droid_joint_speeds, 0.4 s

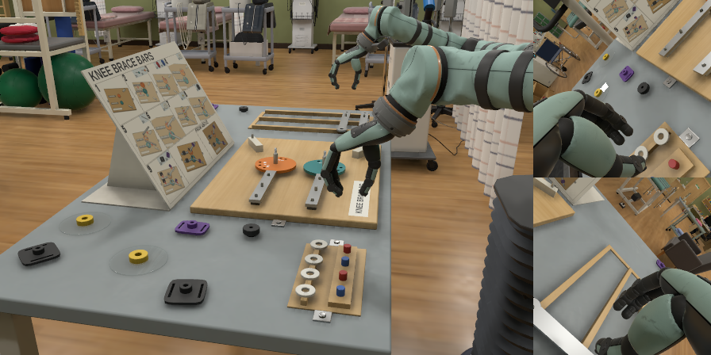R joints 50 82 -11 103 99 -93 57, 578 -391 123, 0 0 -100, 100 -1 0, 34, tips 12 16 104, 18 62 105, 3 63 105. L joints 98 108 -75 123 99 -67 64, 514 354 123, 0 0 -100, -100 0 0, 24, tips 13 -21 105, 18 -58 105, 3 -58 106. Torso joints 118. Base. Camera 483 1091 432, 20 -91 -37, -98 -21 -1

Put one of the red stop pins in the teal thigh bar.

[-0.04, 0.04, 0.03, 0.05, 0.02, 0.01, 0.02, 0.58, 0.000, 0.000, 0.000, 0.000, 0.000, 0.000, 0.000, 0.000, 0.000, 0.01, 0.05, 0.01, 0.04, 0.01, 0.01, 0.00, 0.70, 0.000, 0.000, 0.000, 0.000, 0.000, 0.000, 0.000, 0.000, 0.000, 0.000, -0.015, 0.005, -0.017]
